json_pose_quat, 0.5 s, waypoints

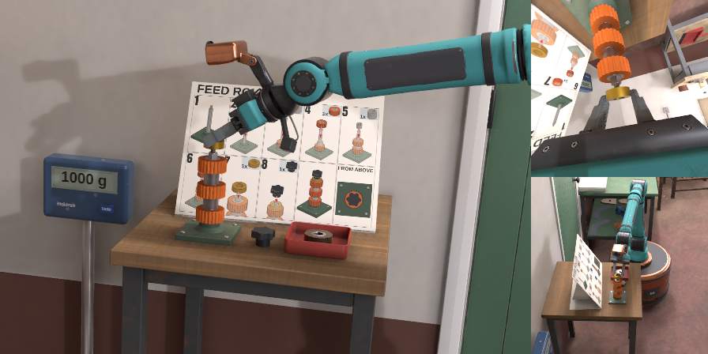R 903 183 195, 80 18 -58, -21 98 0, 39. Base. Camera -6 1515 528, 49 -83 -24, -85 -52 6
{"arm": {"position": [0.903, 0.183, 0.195], "rotation": [0.457, -0.095, 0.883, 0.050], "gripper": 0.039}, "base": [0.000, 0.000, 0.000]}

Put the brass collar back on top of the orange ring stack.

{"arm": {"position": [0.903, 0.183, 0.179], "rotation": [0.454, -0.090, 0.885, 0.048], "gripper": 0.000}}
